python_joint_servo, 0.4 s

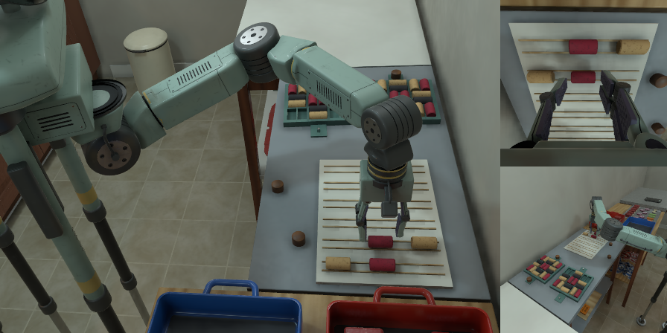R joints -11 106 88 87 74 93 35, 688 -311 62, 1 0 -100, -93 37 0, 54. Torso joints 619. Base. Camera 372 -874 795, 12 74 -66, 96 -25 -11
arm.servo_j([-0.186, 1.854, 1.532, 1.515, 1.296, 1.627, 0.605])
arm.gripper.move(0.054)
torso.move(0.619)
base.move(0.000, 0.000, 0.000)

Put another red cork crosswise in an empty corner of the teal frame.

arm.servo_j([-0.190, 1.833, 1.551, 1.529, 1.316, 1.604, 0.601])
